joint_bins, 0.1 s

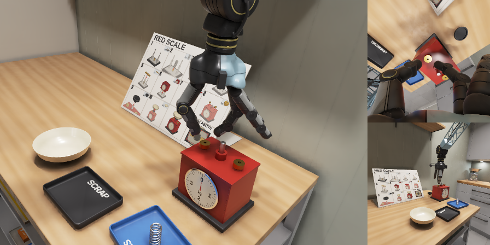R joints 32 37 -7 91 6 52 27, 642 -429 187, 1 0 -100, 38 -93 0, 29, tips 0 -29 175, 30 123 159, 0 23 177, -30 123 159. Torso joints 516. Camera 72 -541 514, 84 25 -49, 34 -94 9

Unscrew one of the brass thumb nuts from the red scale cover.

128 128 128 128 128 128 128 55 128 128 128 128 128 128 128 128 128 128 128 128 128
